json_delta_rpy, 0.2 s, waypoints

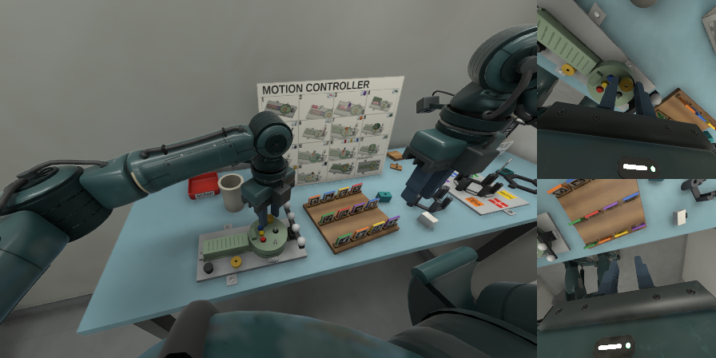R 251 -369 174, -1 -1 -100, -10 -99 1, 28. L 369 -118 67, 0 0 -100, 44 -90 0, 28. Base. Head -19 40. Camera 110 -27 413, 72 -25 -64, -32 -95 0

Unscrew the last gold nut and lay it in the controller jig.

{"right": {"position": {"x": 0.0, "y": 0.0, "z": 0.2}, "rotation": {"roll": 0.1, "pitch": -0.2, "yaw": 0.8}}, "left": {"position": {"x": 0.2, "y": 0.2, "z": 0.0}, "rotation": {"roll": 0.0, "pitch": 0.0, "yaw": -29.0}}, "base": {"forward": 0.1, "left": -0.6, "turn_left": 0.0}, "head": {"pan": 0.5, "tilt": 0.0}}
